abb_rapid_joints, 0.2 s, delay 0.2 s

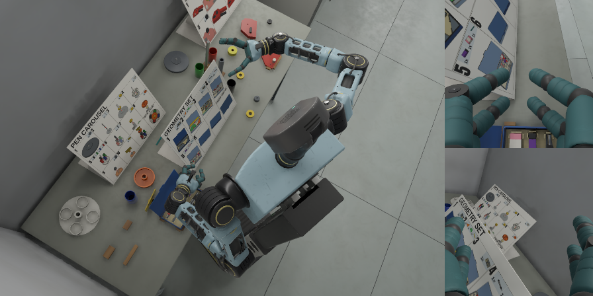R joints 48 71 -66 94 -6 48 139, 520 -200 393, 35 93 -8, 86 -29 41, 112, tips 19 -66 131, 19 66 131, -19 66 131, -19 -66 131. L joints -41 2 10 122 60 -69 -1, 283 135 131, 35 -70 -62, -92 -38 -9, 20, tips 19 18 131, 19 -18 131, -19 -18 131, -19 18 131. Torso joints 937. Base. Camera -27 409 1560, 21 -28 -93, -63 -77 9
T_ROB_R: MoveAbsJ [47.6,71.1,-65.8,93.9,-6.4,47.9,139.2], vmax, fine, tool0;
T_ROB_R: g_MoveTo 111.7;
T_ROB_R: Set_thumb [18.6,-65.9,131.2];
T_ROB_R: Set_index [18.6,65.7,131.2];
T_ROB_R: Set_middle [-18.6,65.7,131.2];
T_ROB_R: Set_ring [-18.6,-65.7,131.2];
T_ROB_L: MoveAbsJ [-41.2,1.8,9.6,122.1,59.6,-69.5,-1.3], vmax, fine, tool0;
T_ROB_L: g_MoveTo 19.7;
T_ROB_L: Set_thumb [18.6,18.1,130.9];
T_ROB_L: Set_index [18.6,-17.7,131.1];
T_ROB_L: Set_middle [-18.6,-18.2,131.3];
T_ROB_L: Set_ring [-18.6,17.6,131.3];
Set_torso [937.4];
Set_base [0.0,0.0,0.0];

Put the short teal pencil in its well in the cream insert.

T_ROB_R: MoveAbsJ [47.7,71.0,-65.8,93.7,-6.5,48.0,139.3], vmax, fine, tool0;
T_ROB_L: MoveAbsJ [-26.3,8.9,17.0,121.7,67.2,-81.7,11.3], vmax, fine, tool0;
T_ROB_L: g_MoveTo 19.8;
T_ROB_L: Set_thumb [18.6,18.2,130.9];
T_ROB_L: Set_index [18.6,-18.0,131.1];
T_ROB_L: Set_middle [-18.6,-18.5,131.2];
T_ROB_L: Set_ring [-18.6,17.2,131.2];
